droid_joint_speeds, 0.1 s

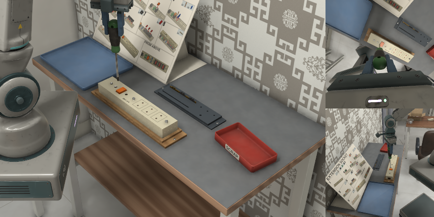R joints -35 9 25 118 -5 54 -12, 274 329 249, 0 -2 -100, 96 -27 1, 31. Torso joints 580. Base. Camera 434 -976 951, -1 80 -60, 100 1 -1

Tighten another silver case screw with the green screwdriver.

[0.38, -0.02, 0.14, 0.07, 0.08, -0.05, -2.29, 0.80, 0.000, 0.000, 0.000, 0.00]
